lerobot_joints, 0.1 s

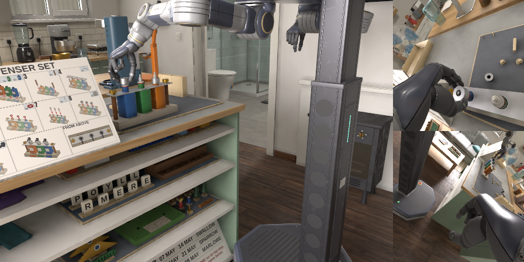R joints 101 88 -74 88 126 -112 -93, 270 -438 1094, 0 0 -100, -4 100 0, 18, tips 15 24 124, 15 70 126, 7 43 74, -10 40 66, -21 39 59. L joints 89 99 -90 103 66 -69 61, 446 481 1057, -2 2 -100, -76 -65 0, 26, tips 15 -26 124, 23 -66 125, 6 -67 125, -11 -43 56, -22 -42 51. Torso joints 613. Base. Camera -574 1143 1247, 67 -67 -32, -71 -70 -3
{"right_j1.pos": 101.2, "right_j2.pos": 88.3, "right_j3.pos": -74.1, "right_j4.pos": 87.7, "right_j5.pos": 126.3, "right_j6.pos": -112.3, "right_j7.pos": -93.2, "right_grip.pos": 19, "right_thumb_x.pos": 15.0, "right_thumb_y.pos": 23.9, "right_thumb_z.pos": 124.0, "right_index_x.pos": 14.9, "right_index_y.pos": 70.5, "right_index_z.pos": 125.6, "right_middle_x.pos": 6.5, "right_middle_y.pos": 43.4, "right_middle_z.pos": 74.5, "right_ring_x.pos": -9.7, "right_ring_y.pos": 39.9, "right_ring_z.pos": 66.0, "right_little_x.pos": -21.1, "right_little_y.pos": 39.4, "right_little_z.pos": 59.4, "left_j1.pos": 89.0, "left_j2.pos": 98.7, "left_j3.pos": -90.1, "left_j4.pos": 103.1, "left_j5.pos": 65.9, "left_j6.pos": -68.6, "left_j7.pos": 60.8, "left_grip.pos": 27, "left_thumb_x.pos": 15.0, "left_thumb_y.pos": -25.8, "left_thumb_z.pos": 124.2, "left_index_x.pos": 23.4, "left_index_y.pos": -66.1, "left_index_z.pos": 124.8, "left_middle_x.pos": 5.6, "left_middle_y.pos": -67.0, "left_middle_z.pos": 125.2, "left_ring_x.pos": -10.6, "left_ring_y.pos": -42.6, "left_ring_z.pos": 56.0, "left_little_x.pos": -22.0, "left_little_y.pos": -41.8, "left_little_z.pos": 51.1, "t1.pos": 613.1, "forward.pos": 0.0, "left.pos": 0.0, "turn_left.pos": 0.0}

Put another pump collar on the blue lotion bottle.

{"right_j1.pos": 101.2, "right_j2.pos": 88.2, "right_j3.pos": -74.2, "right_j4.pos": 87.7, "right_j5.pos": 126.1, "right_j6.pos": -112.3, "right_j7.pos": -93.3, "right_grip.pos": 19, "right_thumb_x.pos": 15.0, "right_thumb_y.pos": 23.9, "right_thumb_z.pos": 124.0, "right_index_x.pos": 14.9, "right_index_y.pos": 70.9, "right_index_z.pos": 126.0, "right_middle_x.pos": 6.5, "right_middle_y.pos": 43.4, "right_middle_z.pos": 74.6, "right_ring_x.pos": -9.8, "right_ring_y.pos": 39.9, "right_ring_z.pos": 65.9, "right_little_x.pos": -20.9, "right_little_y.pos": 39.4, "right_little_z.pos": 59.4, "left_j1.pos": 86.8, "left_j2.pos": 99.0, "left_j3.pos": -91.4, "left_j4.pos": 103.0, "left_j5.pos": 63.8, "left_j6.pos": -72.0, "left_j7.pos": 68.6, "left_grip.pos": 11, "left_thumb_x.pos": 15.5, "left_thumb_y.pos": -38.8, "left_thumb_z.pos": 121.2, "left_index_x.pos": 22.6, "left_index_y.pos": -60.4, "left_index_z.pos": 123.3, "left_middle_x.pos": 5.5, "left_middle_y.pos": -60.2, "left_middle_z.pos": 123.0, "left_ring_x.pos": -10.8, "left_ring_y.pos": -42.9, "left_ring_z.pos": 55.6, "left_little_x.pos": -21.3, "left_little_y.pos": -40.9, "left_little_z.pos": 51.5, "t1.pos": 614.1, "forward.pos": -0.1, "left.pos": 0.0, "turn_left.pos": 0.0}
